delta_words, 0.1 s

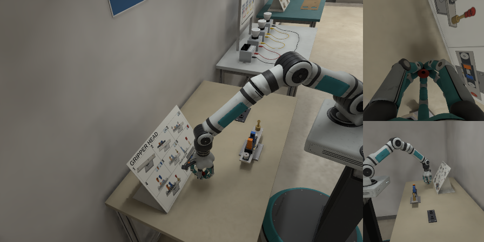R 13 941 727, -5 100 -1, 33 2 94, 15, tips 0 -15 146, 15 -4 145, 10 12 146, -9 13 146, -15 -5 146. Base. Camera 1004, -6 64 77, 100 9 0

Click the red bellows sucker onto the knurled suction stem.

R right 27 up 34 away 24 tipnear 1 cw 2 tipleft 7 close 15t500509495i490503494m492491494r508490493l511504494 B500500500
